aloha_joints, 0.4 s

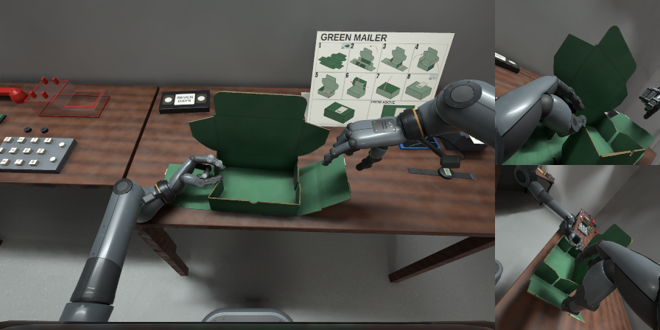R joints 13 82 -18 118 124 -57 -63, 460 -226 178, 6 24 -97, 11 96 25, 48, tips 16 3 123, 28 90 125, 6 44 75, -13 40 67. L joints -6 12 -2 96 106 -55 -21, 495 78 77, -3 -99 -15, -96 7 -28, 12, tips 19 -35 122, 25 -61 124, 6 -66 124, -13 -41 61. Torso joints 673. Base. Head 0 54. Camera 121 0 638, 58 0 -81, 0 -100 0
[-0.108, 0.216, -0.031, 1.683, 1.844, -0.967, -0.358, 0.12, 0.019, -0.035, 0.122, 0.025, -0.061, 0.124, 0.006, -0.066, 0.124, -0.013, -0.041, 0.061, 0.233, 1.424, -0.320, 2.059, 2.158, -1.002, -1.101, 0.50, 0.016, 0.003, 0.123, 0.028, 0.090, 0.125, 0.006, 0.044, 0.075, -0.013, 0.040, 0.067, 0.673, 0.000, 0.000, 0.000, 0.001, 0.949]

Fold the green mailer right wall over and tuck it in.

[-0.102, 0.215, -0.033, 1.662, 1.841, -0.969, -0.355, 0.14, 0.017, -0.032, 0.123, 0.025, -0.062, 0.124, 0.006, -0.065, 0.124, -0.013, -0.040, 0.062, 0.236, 1.432, -0.315, 2.015, 2.215, -1.040, -1.136, 0.50, 0.016, 0.003, 0.123, 0.027, 0.090, 0.125, 0.006, 0.044, 0.075, -0.013, 0.040, 0.067, 0.673, 0.000, 0.000, 0.000, -0.001, 0.950]
